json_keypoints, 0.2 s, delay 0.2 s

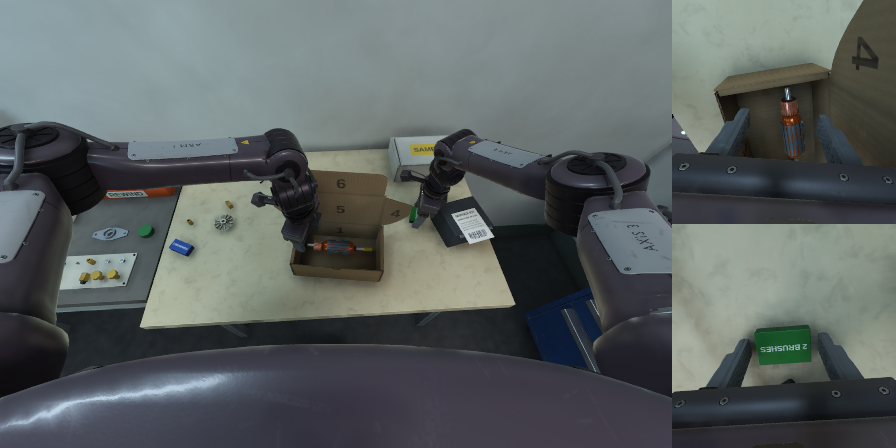R 597 -255 795, 3 10 -99, 97 -25 0, 71. L 468 75 901, 12 -2 -99, 95 -30 12, 71. Base. Head 0 58. Camera 126 -2 1502, 52 0 -85, 0 -100 0
{"right": {"points": [594.0, -267.4, 914.4, 553.1, -243.8, 795.1, 640.9, -266.6, 795.0]}, "left": {"points": [452.7, 76.5, 1020.3, 510.7, 60.8, 906.9, 424.5, 88.2, 895.6]}, "base": [0.0, 0.0, 0.000], "head": [0.000, 1.014]}

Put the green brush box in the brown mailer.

{"right": {"points": [594.2, -266.8, 914.5, 556.0, -243.9, 795.3, 638.1, -265.1, 795.1]}, "left": {"points": [444.5, 190.8, 1021.1, 497.0, 158.4, 907.3, 420.1, 216.8, 896.6]}, "head": [-0.002, 1.013]}
